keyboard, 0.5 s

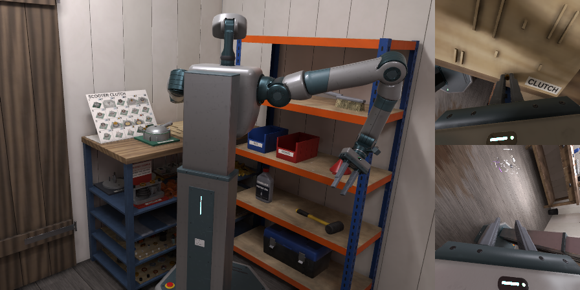R 523 572 1401, -53 70 -48, -80 -60 0, 42. L 79 581 2350, 10 99 -3, 30 0 95, 12. Base. Camera 1470, 1 28 96, 100 -4 0

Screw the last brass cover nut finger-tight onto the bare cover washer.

L> a20 f3 x12
